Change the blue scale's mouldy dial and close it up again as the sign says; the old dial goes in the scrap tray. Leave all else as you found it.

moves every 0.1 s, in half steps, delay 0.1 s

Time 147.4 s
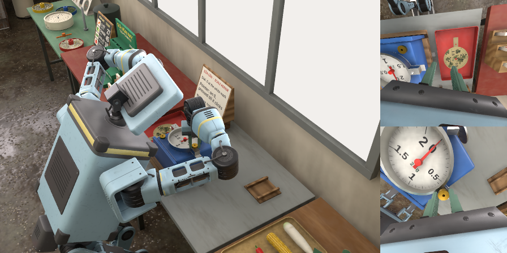C538 R499797596500600500600500502025e525754524 L453786655500600500480500598036e387739692

R500504500497618501500
R500504500497618501500
R500504500497620501500e498482495
R500504500497618501500
R500504500497618501500
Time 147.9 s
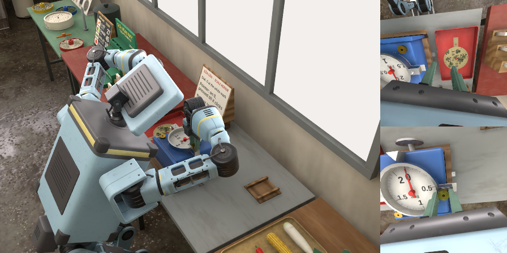C538 R498797597500600500550500414025e524750524 L453786655500600500480500598036e387739692

R500504500498618499500
R500504500498620499500
R500504500497620501500e496480498
R501504498497618501500
R501504498497618501500
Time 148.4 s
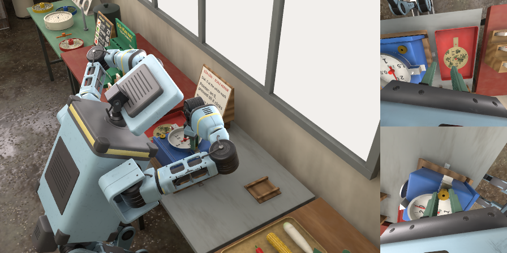C538 R499797597501600501439501421025e523745523 L454786655500600500480500598036e387739692

R501504498497618501500
R501504498497618501500e494478498
R499504497497618501500
R499504497497618503500
R499504497497618503500
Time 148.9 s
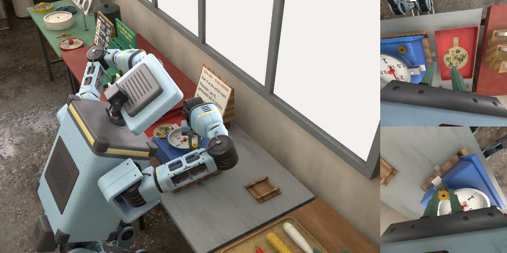C538 R499797597501600501400501507025e522740522 L453786655500600500480500598036e387739692

R499504497497618501500e492476499
R498504499499616502500
R498504499497618501500
R498504499497618503500e488472502
R498504499499616502500
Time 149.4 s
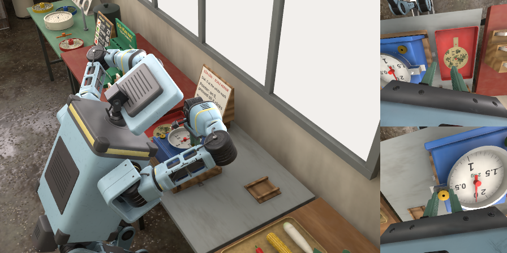C538 R499797597501600500459500591025e520735522 L454786655500600500480500598036e387739692

R498504499497618501500
R498504499497618501500
R498504499497616501500
R498504499497610501500
R498504499497570501500
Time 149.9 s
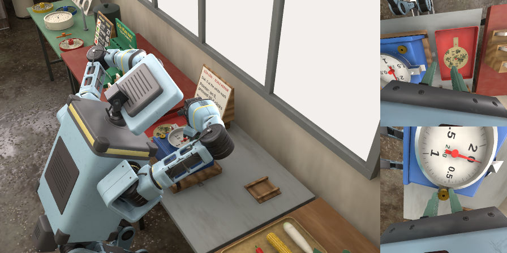C538 R499797596501600501569499573025e516726522 L453786655500600500480500598036e387739692

R498504499499526502500
hold
hold
R500500500500500500500
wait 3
R498500499499448502510e520538500
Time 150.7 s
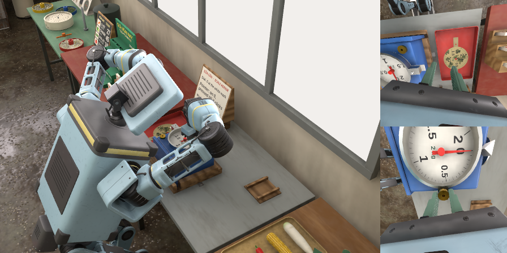C538 R499797596501600501577499564025e516725522 L453786655500600500480500598036e387739692

R498502499500398500500
R502502501500380500500
R500500500501380498500
R499500502503380499500
R500500500502378501500e509524499
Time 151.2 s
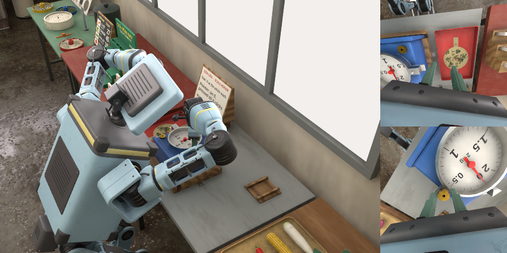C538 R499797596500600500496500600035e520734522 L453786655500600500480500598036e387739692

R500500500502378501500
R500500500503380499500
R500500500503380499500
R500500500501378498500e506520500
R500500500501378498500
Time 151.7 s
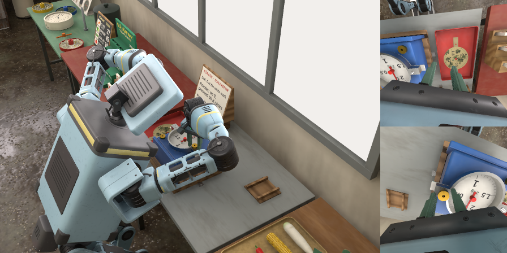C538 R499797596500600500408500540035e522742522 L453786655500600500480500598036e387739692

R500500500500378500500e503508499
R500502500502384501500e499500502
R500500500502388501500
R500500500503386499500
R502500501503382499500
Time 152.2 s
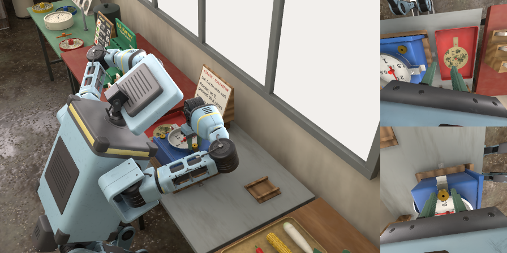C538 R499797596500600500429500429035e523746523 L453786655500600500480500598036e387739692

R500500500500380500500e503516503
R500500500500378500500
R500500500501378498500
R500500500503380499500e503512499
R500500500502380501500
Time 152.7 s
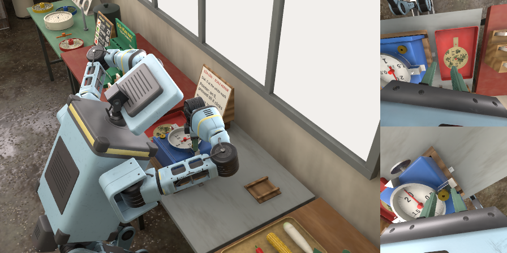C538 R499797596500600500532500405035e524750523 L453786655500600500480500598036e387739692

R500500500500378500500
R500500500501378498500
R500502500501384498485e501512503
R500500500500460500500
R500500500499554502500
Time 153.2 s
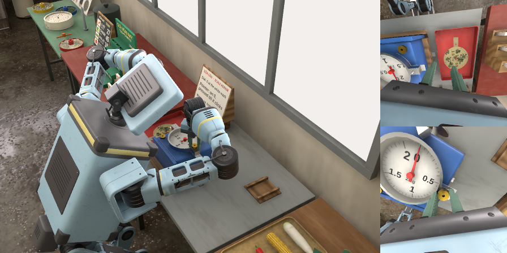C538 R499797597500600500595500469026e525753524 L454786655500600500480500598036e387739692

R500500500499608502500e501486498
R500500500500620500500
R500500500498620499493
R500500500497620501504e497480497
R500500500497622501500
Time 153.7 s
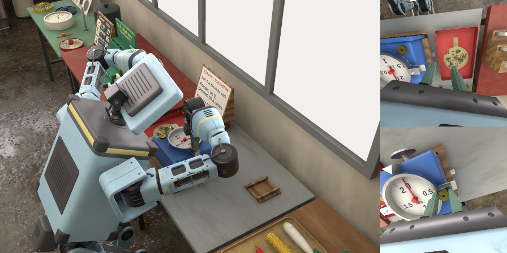C538 R498797597500600500528500404025e524751524 L453786655500600500480500598036e387738692

R500500500498622499500
R500500500498620499500
R500500500499620502500e496482498
R501500498499622502500
R501500498497622501500
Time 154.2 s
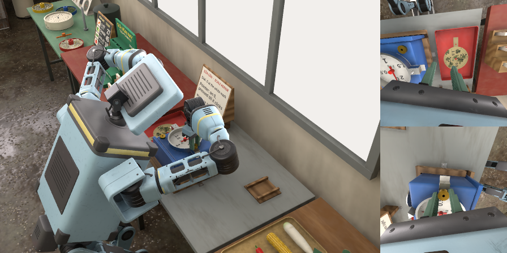C538 R499798597500600500426500433025e523746523 L454786655500600500480500598036e387739692

R501500498497622501500e494478500
R498500499498620499500
R500500500498622499504
R500500500497622501500
R500500500497622501500e491474501
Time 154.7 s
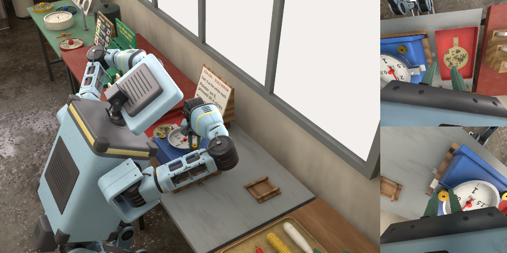C538 R499798596500600500408500538024e522741522 L453786655500600500480500598036e387739692

R500500500497620501500
R500500500497620501500
R500500500497622501500
R500500500497622501500e487468501
R500500500497622501500
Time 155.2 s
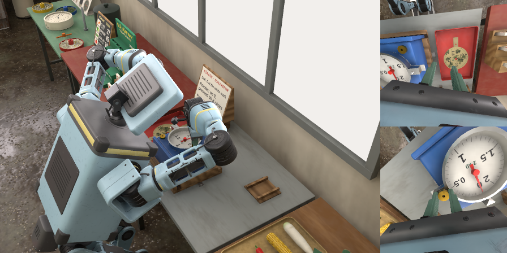C538 R499798597500600500506500600024e519733522 L454786655500600500480500598036e387739692

R500500500497620501500
R500500500497618501500
R498500499497582501500
R498500499497534501500
hold
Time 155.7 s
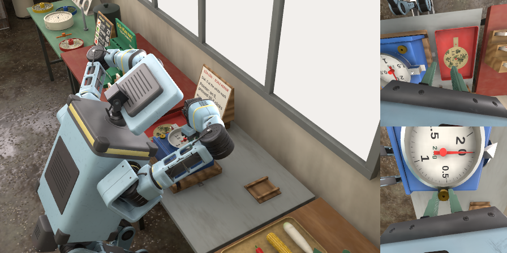C538 R499798597500600501576499565024e517727522 L454786655500600500480500598036e387739692

hold
R498500499500450500512
R498500499500400500500e512522498
R498500499500378500500
R500500500502378501500
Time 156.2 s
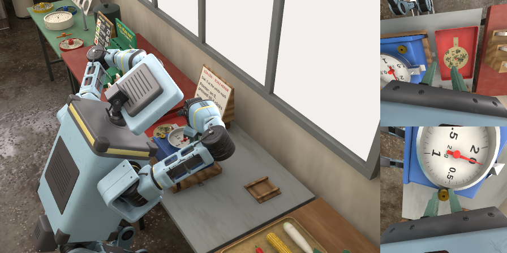C538 R499798597500600500530500596024e518731523 L454786655500600500480500598036e387739692

R500500500502376501500
R500500500503376499500e510522498
R500500500503378499500
R500500500503380499500
R501500498500378500500
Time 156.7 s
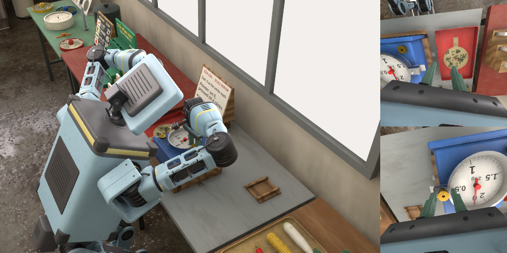C538 R498798597500600500426500567036e521738522 L453786655500600500480500598036e387739692

R502500501501380498500e506518502
R500500500503380499500
R500500500502378501500
R500500500500378500500
R500500500501380498500e502514505
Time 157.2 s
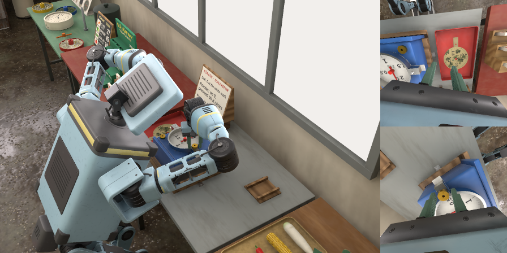C538 R499798596500600500407500462036e523744523 L454786655500600500480500598036e387739692

R500500500503380499500
R500500500502380501500
R500502500502380501500
R500500500501378498500e502516505
R500500500501378498500
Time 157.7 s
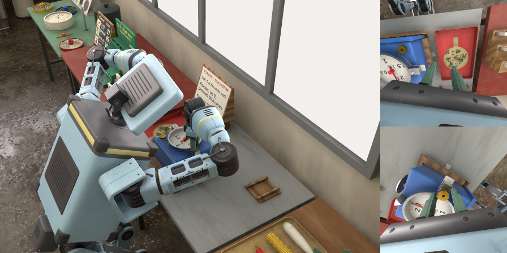C538 R499798596500600500481500402036e524749523 L454786655500600500480500598036e387739692

R500500500500378500500e501510503
R500502500502378501500
R500498500502380501500
R500500500501380498500e501510503
R500502500501394498484
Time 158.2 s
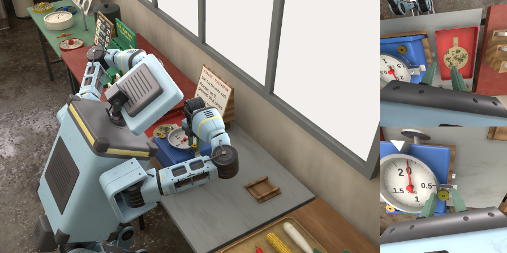C538 R499798596500600500580500440036e525753524 L453786655500600500480500598036e387739692

R500500500500478500500
R500500500499568502500
R500500500500612500500
R500500500498620499500e498480495
R500500500497622501494
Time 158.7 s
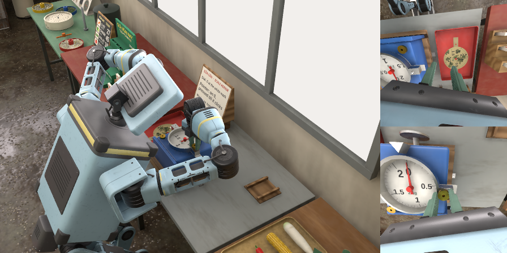C538 R498798596500600500554500416025e524751524 L453786655500600500480500598036e387739692

R500500500497622501500
R500500500500622500500
R500500500498622499500e496480498
R501500498497620501500
R501500498499622502500
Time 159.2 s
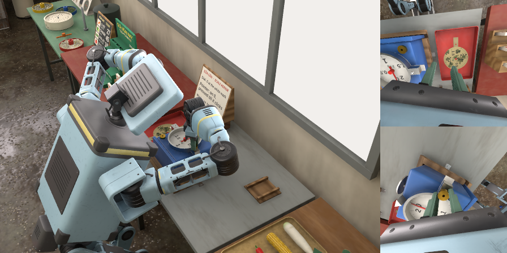C538 R498798597500600500458500409024e524748523 L453786655500600500480500598036e387739692

R500500500500622500500e496478494
R500500500497622501500
R500500500497622501500
R500500500497620501500
R498500499497620501500
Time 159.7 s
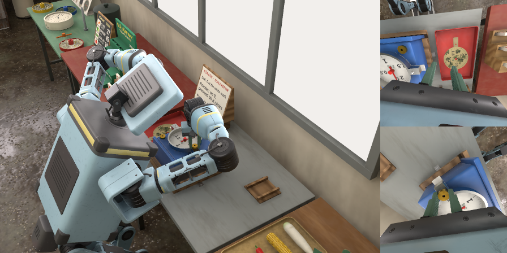C538 R499798597500600500400500499024e523743523 L453786655500600500480500598036e387739692

R498500499497622501500e492472499
R498500499498620499500
R498500499498620499500
R498500499497622501500
R498500499497620501500
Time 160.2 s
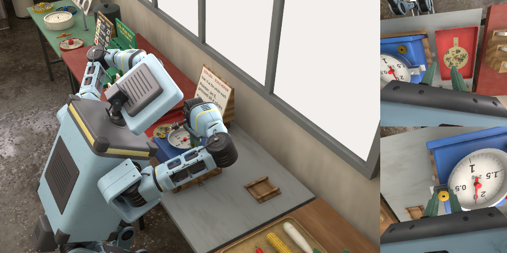C538 R499798597500600501456500590024e521737522 L454786655500600500480500598036e387739692

R498500499497620501500e487468501
R498500499497620501500
R498500499497622501500
R498500499497614501500
R498500499497572501500
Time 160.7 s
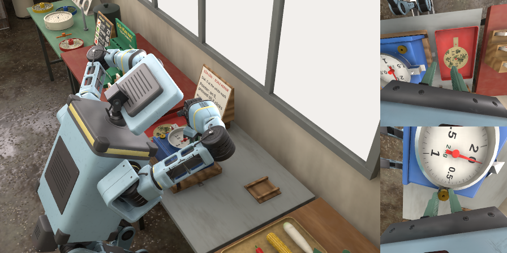C538 R499798597501600501568499573024e517728522 L454786655500600500480500598036e387739692

R498500499499526502500
hold
R498500499499500502500
R498500499499492502512
R498500499499450502500
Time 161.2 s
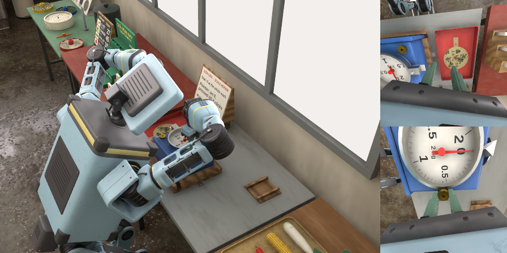C538 R499798597501600500576499565024e517727523 L454786655500600500480500598036e387739692

R498500499500404500500
R502500501502382501500e512524498
R502500501502378501500
R502500501503378499500
R500500500503378499500
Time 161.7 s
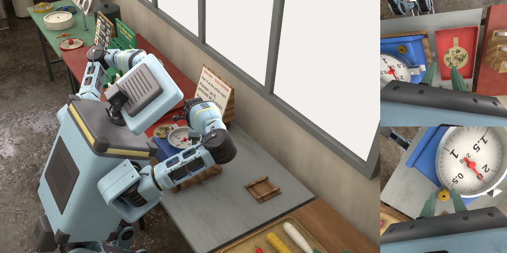C538 R499798597500600500495500600036e519733522 L453786655500600500480500598036e387739692

R500500500501380498500
R500500500501380498500e507518499
R500500500502378501500
R500500500502378501500
R500500500503378499500
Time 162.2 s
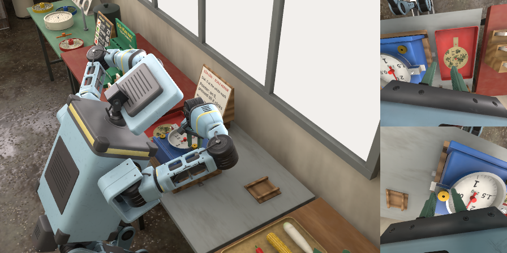C538 R498798597500600500404500529036e522741523 L453786655500600500480500598036e387739692

R500500500501380498500e504514502
R500500500500380500500
R500500500502378501500
R500500500503378499500
R500500500503380499500e503516503
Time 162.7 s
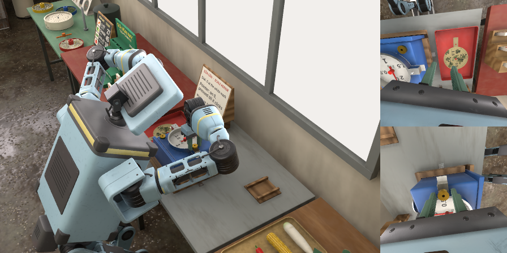C538 R499798596500600500425500434036e523746523 L453786655500600500480500598036e387739692

R500500500501378498500
R500500500500378500500
R500502500500378500500e502512501
R502500501502380501500
R500500500503380499500
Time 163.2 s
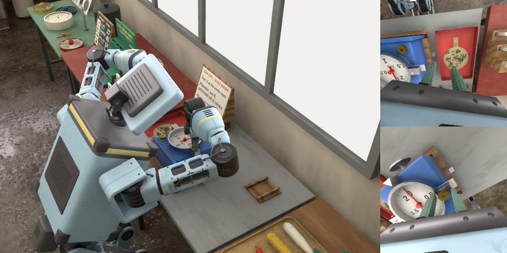C538 R499798597500600500526500404036e524750524 L453786655500600500480500598036e387739692

R500498500503380499500
R500500500501378498500e500512504
R500500500500396500484
R500500500500478500500
R500502500500568500500e500488496
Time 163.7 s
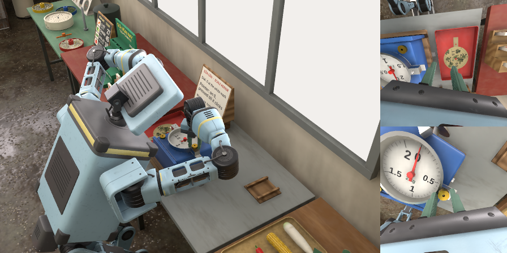C538 R499798597500600500595500469026e525754524 L454786655500600500480500598036e387739692

R500502500498614499500
R500502500497620501500
R500502500497622501493
R500502500499622502504e498482495
R500502500500622500500
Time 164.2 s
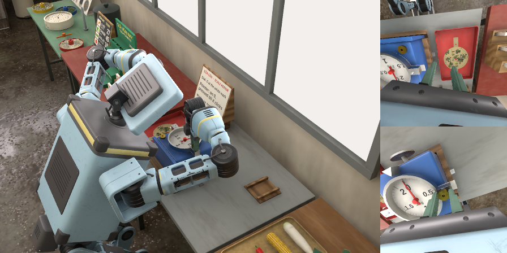C538 R499798597500600500511500401026e524750523 L453786655500600500480500598036e387739692

R500502500498620499500
R500502500497620501500
R500502500497622501500
R500502500497622501500e497482497
R500502500499622502500
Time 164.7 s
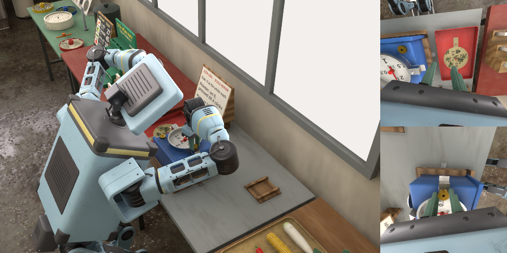C538 R499798597500600500422500437026e524747523 L453786655500600500480500598036e387739692

R500502500499622502500e494478498
R500502500497620501500
R498502499497620501500
R498502499497622501500
R498502499497622501500e492474499
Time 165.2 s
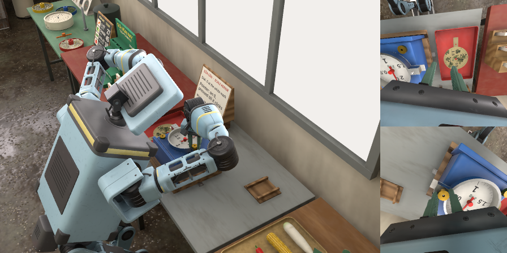C538 R499798597500600500409500542025e522741523 L453786655500600500480500598036e387739692

R498502499497622501500
R498502499497620501500
R498502499497622501500
R498502499497620501500e488472502
R498502499497620501500
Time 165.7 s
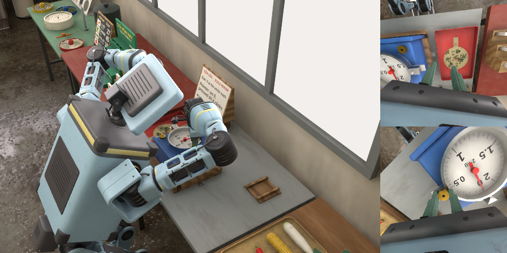C538 R499798597500600500499500600025e520735522 L454786655500600500480500598036e387739692

R498502499497622501500
R498502499497614501500
R498502499497572501500
R498502499497526501500
hold
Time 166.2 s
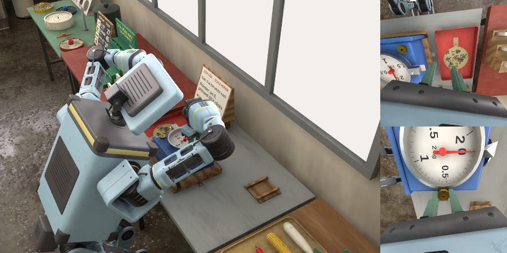C538 R499798597500600500576500565025e517729522 L453786655500600500480500598036e387739692

hold
R500500500500500500500
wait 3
R500500500500452500510
R498502499502406501500
R498502499502388501500
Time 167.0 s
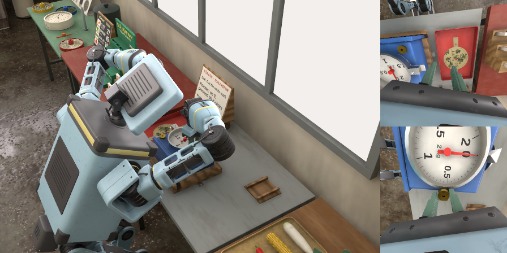C538 R499798596500600500551500586035e519731522 L453786655500600500480500598036e387739692

R500500500503386499500e509520499
R502498501503384499500
R500500500501384498500
R500502500501384498500
R500500500502382501500
